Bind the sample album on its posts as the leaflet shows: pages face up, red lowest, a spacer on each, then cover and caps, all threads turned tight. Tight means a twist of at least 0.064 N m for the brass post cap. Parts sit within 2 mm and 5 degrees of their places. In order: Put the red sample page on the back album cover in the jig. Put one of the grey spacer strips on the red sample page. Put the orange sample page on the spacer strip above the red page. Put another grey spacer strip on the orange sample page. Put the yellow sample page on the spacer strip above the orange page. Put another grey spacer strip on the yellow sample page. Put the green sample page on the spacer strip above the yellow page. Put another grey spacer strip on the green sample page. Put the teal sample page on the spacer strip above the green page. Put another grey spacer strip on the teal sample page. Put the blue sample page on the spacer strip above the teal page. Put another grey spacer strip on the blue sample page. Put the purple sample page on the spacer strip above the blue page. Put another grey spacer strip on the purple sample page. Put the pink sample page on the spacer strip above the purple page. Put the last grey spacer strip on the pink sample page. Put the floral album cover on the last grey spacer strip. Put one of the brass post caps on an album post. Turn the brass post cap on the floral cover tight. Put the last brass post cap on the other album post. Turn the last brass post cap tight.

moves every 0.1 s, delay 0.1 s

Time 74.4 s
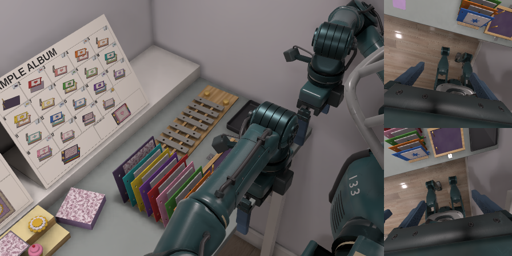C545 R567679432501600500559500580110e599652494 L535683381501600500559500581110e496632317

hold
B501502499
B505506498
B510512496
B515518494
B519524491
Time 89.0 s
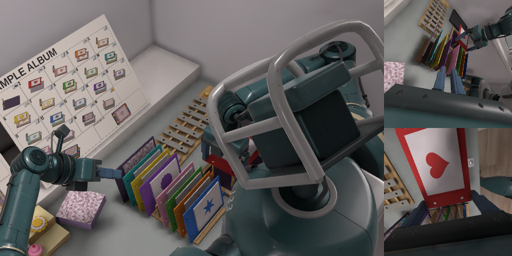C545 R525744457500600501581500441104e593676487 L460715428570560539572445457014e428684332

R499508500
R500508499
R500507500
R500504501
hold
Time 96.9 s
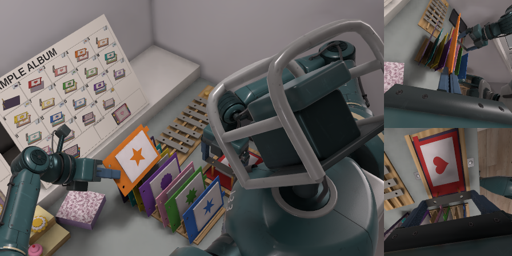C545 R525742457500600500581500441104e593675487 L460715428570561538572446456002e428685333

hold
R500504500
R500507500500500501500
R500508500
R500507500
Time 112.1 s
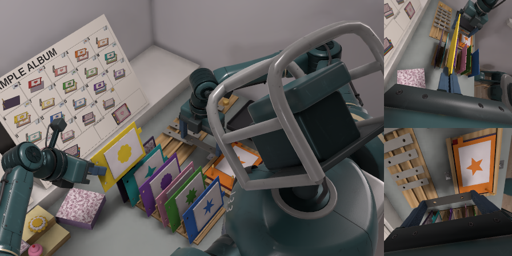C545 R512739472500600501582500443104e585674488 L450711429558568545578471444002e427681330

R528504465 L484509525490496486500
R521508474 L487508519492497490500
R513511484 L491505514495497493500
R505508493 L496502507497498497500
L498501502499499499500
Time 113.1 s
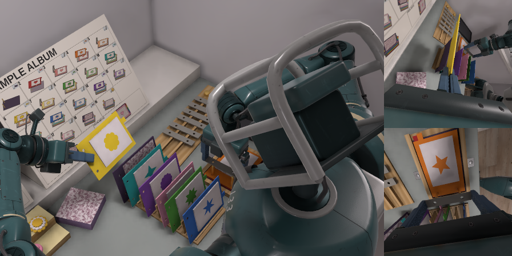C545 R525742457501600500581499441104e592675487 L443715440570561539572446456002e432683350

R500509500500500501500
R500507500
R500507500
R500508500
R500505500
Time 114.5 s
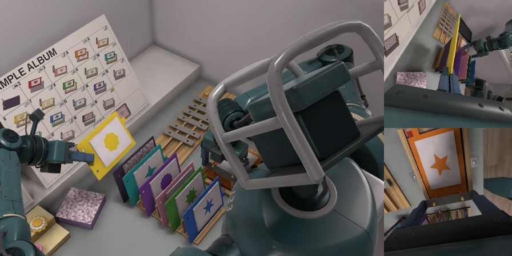C545 R525750457500600500581500441104e592679487 L442715440569561539572446456002e432683350

R500515501500501500510
R500508500
R500503500
hold
R500498500
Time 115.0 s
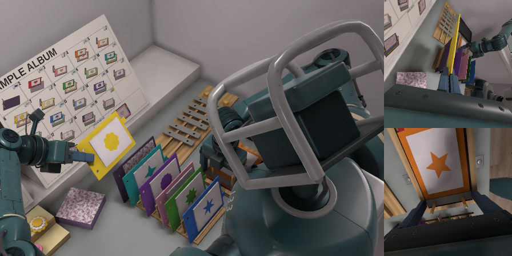C545 R525755457500600500580500441110e591681486 L442715440569561539572446456002e432683350

R500489500
R500478500
R500465500
R499455500501499500500e502481501 L502500501
R496450501501499502500e503477501 L511501505498499497500
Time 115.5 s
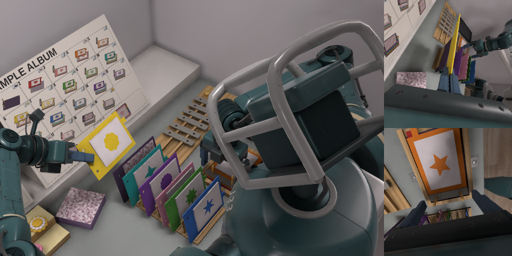C545 R525743457500600500580500441110e593675487 L443715440569561539572446456002e432683350

R491451502501498504500 L522503511495499494500
R483454505502497507500 L534504518493498490500
R475457507503496511500 L543504523491496488500e509506519
R468465509504495514500 L548504524491496487500e510506521
R464472510505494515500 L549504524491496486500
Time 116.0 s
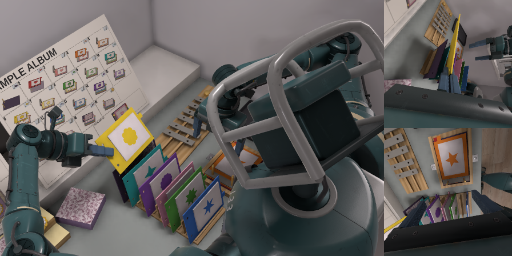C545 R517721459489599503582511444110e593667487 L456716447576555535565433465002e435685356

R463480511505494515500 L549505524490496486500
R465487510505495515500 L547504524490496486500
R472498507503496511500 L547504524490497487500
R481506505502498506500 L545504524491497487500e521509523
R490507503501499503500 L536503519493497490500
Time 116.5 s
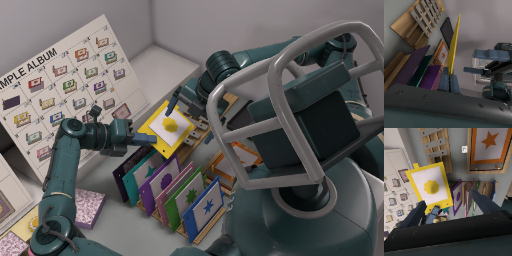C545 R498712464463593509581537455110e588667487 L485719462587539531545412485002e446692372

L524502513495497493500
L512500506
hold
hold
hold
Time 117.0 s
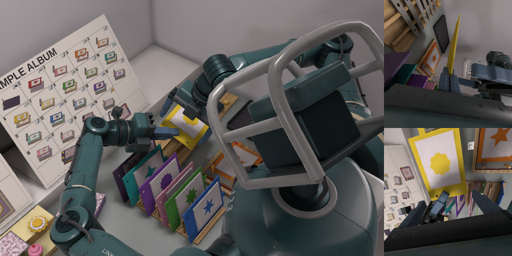C545 R497713465461592509581538455110e588668487 L494719466589534532538408492002e449694375

hold
R497508501
R493517502499499500500
R492520502
R493516502
R496509501e497501501
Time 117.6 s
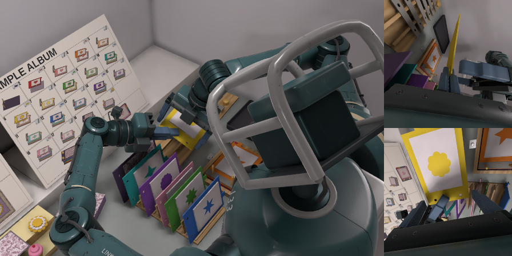C545 R495719465461592508581538456110e586670488 L493719466589534532538408492002e449694375

R499503500e499498500
hold
hold
R500500500500500500486
hold
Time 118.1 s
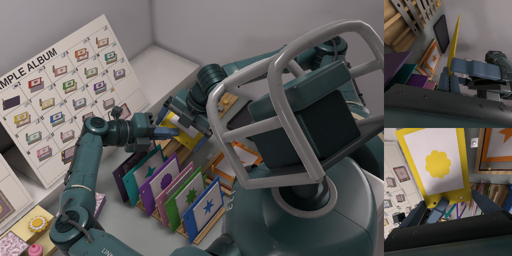C545 R494721466461592508581538456110e585670488 L493719466589534532538408492002e449694375

hold
L500500500
L500500500500500500512
hold
hold
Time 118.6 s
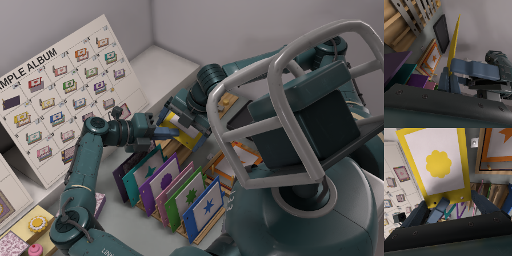C545 R494721466461592508581538456104e585670488 L494719466589534532538408492002e449694375

hold
L498499500
L490496497
L481493492
L469490486501501502500e490500487
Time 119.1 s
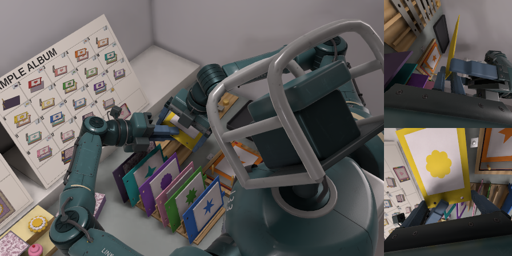C545 R494721466461592508581538456104e585670488 L491718466589534532538408492014e448693373

R501500499 L463489480503501504500e485498482
R508501498499501497500 L465494474506502508500e480495474
R517505496498502494500 L472497470509504512500e478493469
R527513493497504490500 L475500468510504514500e479495466
R536520490497505487500 L476500469511504514500e481494466
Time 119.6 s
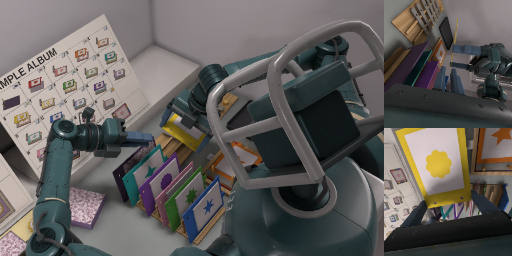C545 R497722465465593507582534454104e587670488 L475715454585541532548414483014e440691363

R540524488496506485500 L475500469511504514500e483492466
R541526488496506484500 L475500469510504514500
R539526489496506485500 L476499470510504514500
R535526490496505487500 L477500471509504513500
R524523493497503491500 L482500477507503510500
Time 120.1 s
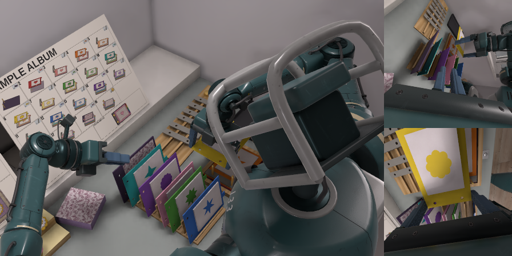C545 R518735459491600503582509444104e591673487 L462715438575556536566435463014e431688344

R513518497499502495500 L487500485505502507500
R505510499500501498500 L493500493
L498501498500501501500
hold
L500500500
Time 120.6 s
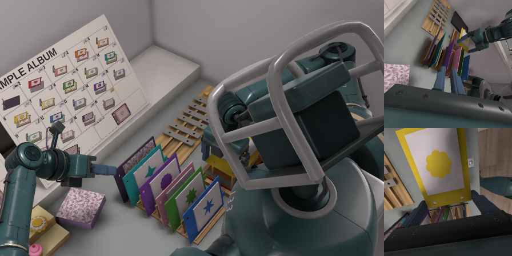C545 R525742457500600500581500441104e593676487 L456715430569561539572446456014e429687336

R499501500
R500504501
R500508502
R500509501
R500508500
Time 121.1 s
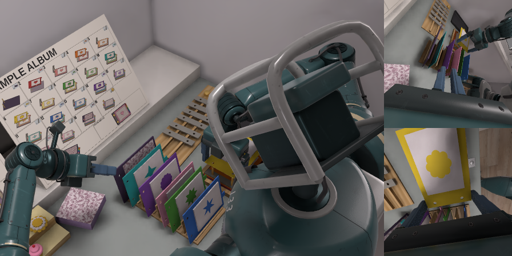C545 R525745457500600500581500441104e593677487 L456715430570561538572445456014e429687336

R500508500
R500508500
R500505500e497498500
hold
hold
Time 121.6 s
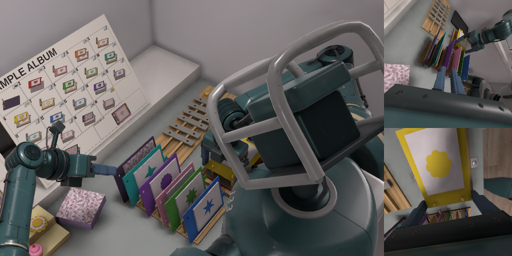C545 R525748457500600500581500441104e592677487 L456715430570561538572445456014e429687336

hold
hold
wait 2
R500506500
R500513500
R500515500
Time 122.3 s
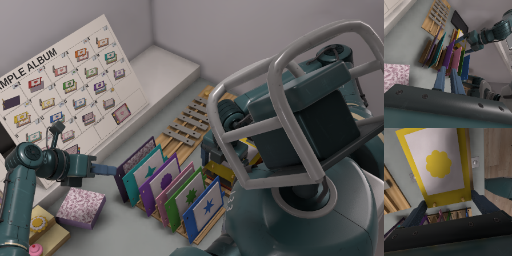C545 R525750457500600500581500441104e592678487 L456715430570561538572445456014e429687336

R500513500500500500510
R500508500
hold
hold
R500498500
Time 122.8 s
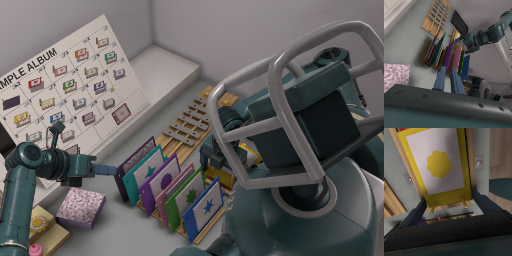C545 R525754457500600500581500441110e591680487 L456715430570561538572445456014e429687336

R500488500
R499477501
R496468507
R490466516
R481478529500499500500
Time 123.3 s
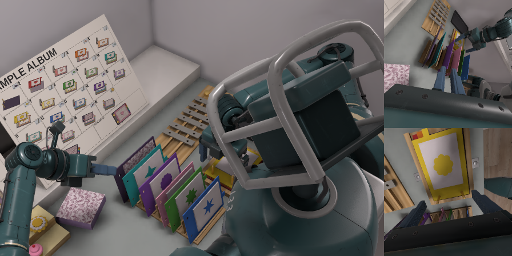C545 R523744459500600501581500441110e592677487 L456715430570561538572445456014e429687336

R474493539 L500500500
R471500545500498500500
R470501545500498500500e479496502 L501501499501500500500
R469502544500498500500 L508504492503501503500e499501487
R467503544500498500500 L516508484504502506500e498499478
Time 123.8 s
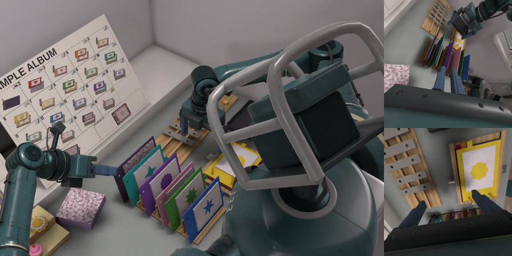C545 R510741481501600500582499443110e585674488 L457715430569561539572446456014e429688336

R466507540500497501500 L524512475507502509500e499501467
R468512534501497501500 L531517469509503512500e500502460
R477516522 L534518467510504513500
R488519511 L535520471509504512500
R496514504 L534524482507503509500
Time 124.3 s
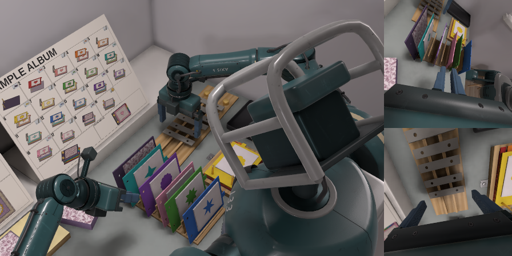C545 R495746498500600500584499446110e568676486 L471723415559568545578469446014e429688319

L532526493505502507500
R500501500 L525523502503501504500
L517518507
L508510505
hold
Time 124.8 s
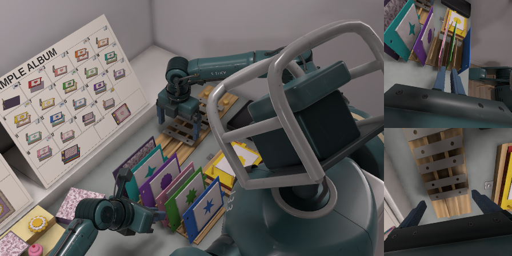C545 R494749498500600500584500446110e567677486 L485735414554569548579479442014e430693317

L500500500
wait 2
L504506504
R500501500 L508511508
R500509500 L511515510
R500516500 L512515510
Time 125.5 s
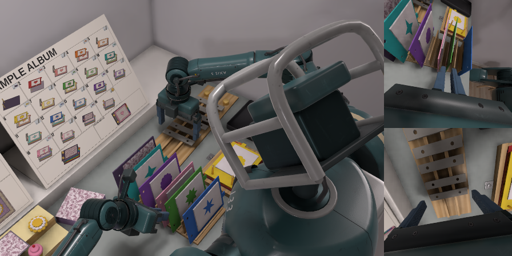C545 R494749498500600500584500446110e567677486 L487737416554569548579479442014e431695320

R500518499 L511514509
R500516499 L508511508
R500509500 L504506504
L502502501
R500500500
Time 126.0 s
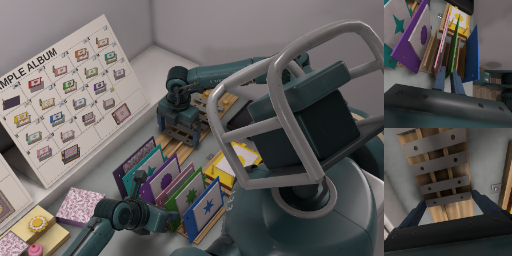C545 R494756498500600500584500446110e566681485 L491743420554569548579479442014e432699326

hold
R500500500499500500486 L500500500500500500486
hold
hold
hold
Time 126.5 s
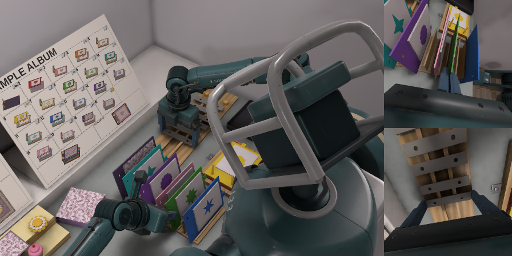C545 R494756498500600500584500446104e566681485 L492743420554569548579479442002e432699326

hold
hold
hold
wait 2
R500490500 L495490497
R502478499 L489479493e495485491
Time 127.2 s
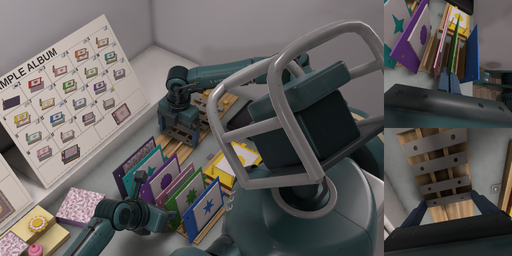C545 R494756498500600500584500446104e566681485 L491743420554569548579479442002e432699326

R508467493 L483467489
R515464485500501500500 L479459487
R524473475500502500500 L477454486
R531485466500503499500 L477454486
R533494461 L475458490498500498500
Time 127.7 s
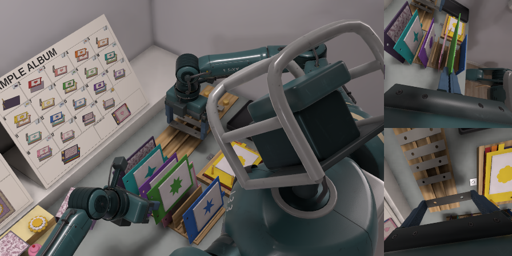C545 R502741490499600500583501445104e575674487 L481723413553569548579479442002e429689317

R531496459500502499500 L471464498497499495500
R529498458 L468481514494498491500e497493514
R528498457499502499500 L468498529491497487500
R527501458 L469507536489496486500
R525503461 L471508535490496487500
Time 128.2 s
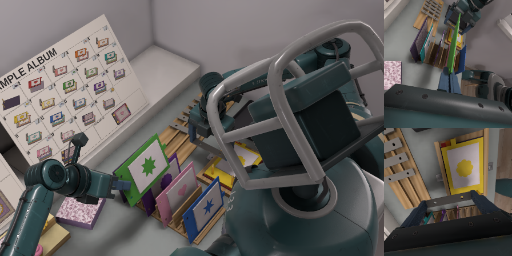C545 R518739468500600501581500442104e589673487 L465712420563565542576461448002e428684320

R519508471500501500500 L477507527492497490500
R512511482 L484505519494497493500
R505508491 L492503510
L498501504500499499500
hold
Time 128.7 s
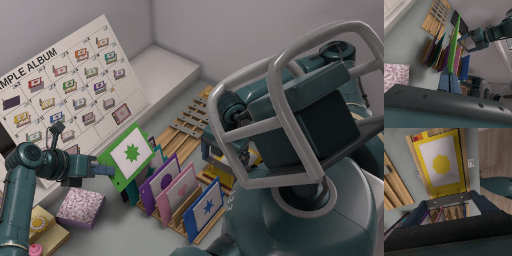C545 R525742457500600501581500441104e593675487 L456715430570561539572446456002e429687336

hold
R500504501
R500508501
R500509500
R499508500
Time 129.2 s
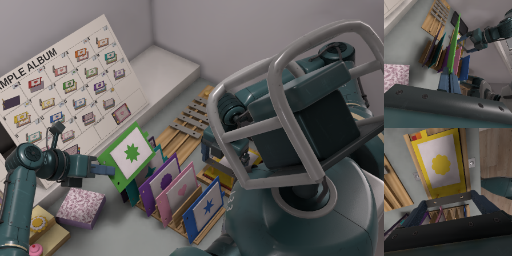C545 R525744457500600500581500441104e593676487 L456715430570560539572446456002e429687336

R499508500
R500508500
hold
R500502500
R500500500
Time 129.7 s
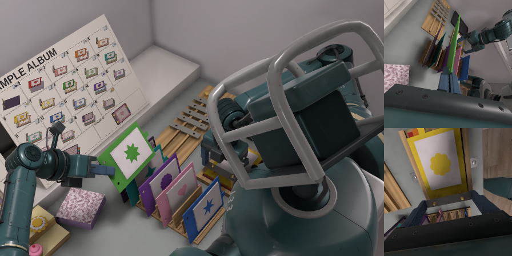C545 R525748457500600501581500441104e592678487 L456715430570560539572446456002e429687336

hold
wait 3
R500506500
R500513500
R500515500
R500513500500501500510
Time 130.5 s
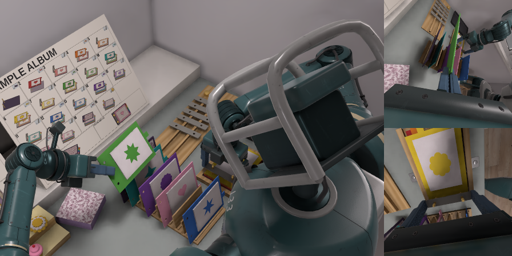C545 R525750457500600500581500441104e592679487 L456715430570560539572446456002e429687336

R500508500
hold
hold
R500498500
R500489500
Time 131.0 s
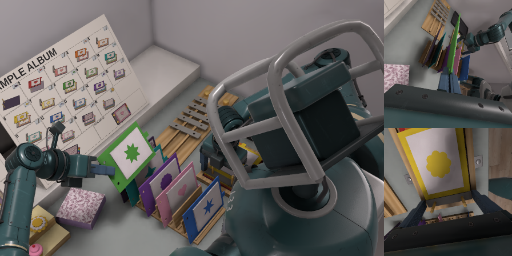C545 R525754457500600500580500440110e591680487 L456715430570560539572446456002e429687336

R500478500
R500466500e503484501
R499456500500499501500e505479501 L501500501499500499500
R495451501501498502500 L507501507498500497500
R490452503501498504500 L515502514496499495500
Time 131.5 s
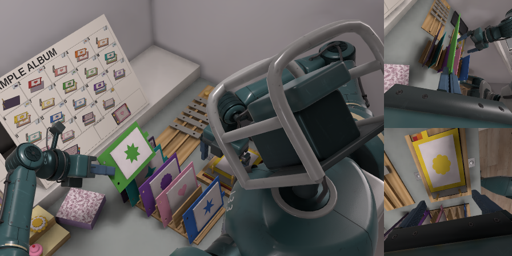C545 R524737457499600501581501441110e593672487 L457715431570560538571444457002e430688337

R482455505502497508500 L525504524493497491500e505502526
R475459507503496511500 L532504531491496488500
R469466509504495513500 L536504534490496487500
R465473510505494515500 L537504534490496486500
R463481511505494515500 L536504535490496486500
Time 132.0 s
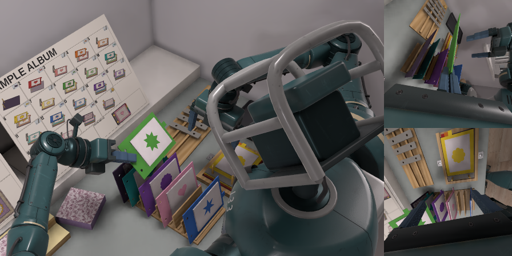C545 R514717460483598505583517446110e592667487 L470717443578552534562428468002e433690351

R465487510504494514500e494497501 L536504535491496486500e521508537
R472498508503496511500 L535505534491496487500
R481506505502498507500 L532504532491496488500
R491508502 L526503525493497490500
L518502517495498493500
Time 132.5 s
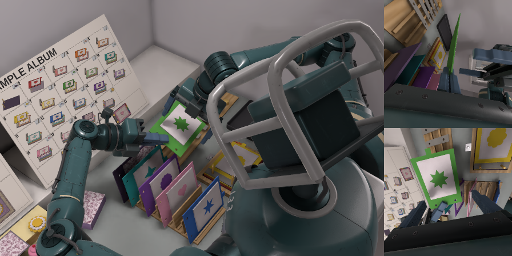C545 R498713465462592509581538455110e588667487 L489719462587538531543411487002e446695370

L509501508
hold
hold
L499500500500500500500
hold
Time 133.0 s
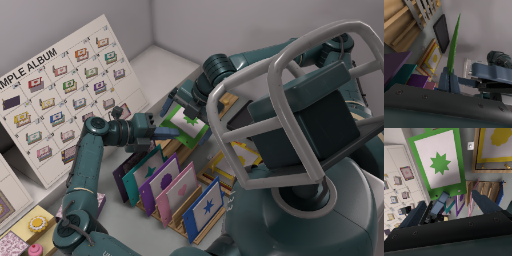C545 R497713465461592509581538455110e588667487 L493720466589534531538408492002e450696375

L500499500
R499501500
R498505501
R496511502
R494514502499500499500
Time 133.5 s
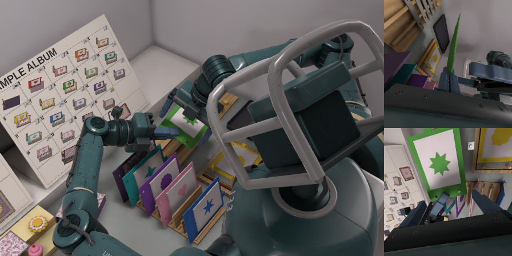C545 R496716465462592509581538455110e587668487 L493719466589534531538408492002e450696375

R494514502
R495512502
R496510501
hold
R499502500
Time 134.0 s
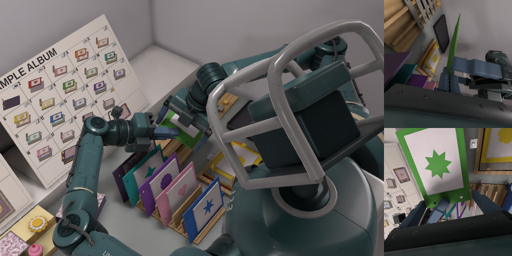C545 R494721466462592508581537455110e585670488 L493719466589534531538408492002e450696375

hold
R500500500500499500486
hold
hold
hold
L500500500500500500512
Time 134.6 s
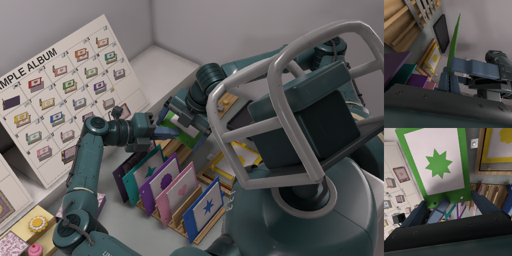C545 R494721466462592508582537456104e585671488 L494719466589534531538408492002e450696375

hold
hold
hold
L495498498
L485495495
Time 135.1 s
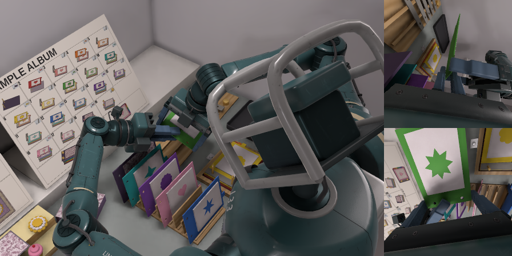C545 R494722466462592508582537456104e585671488 L494719466589534531538408492014e450696375

L473491491501500501500
L462489486502500502500e485488488
R504501499500501499500 L457491482504502506500
R512503497499502496500 L457495481507503510500
R522508494498503492500 L458499481510504513500
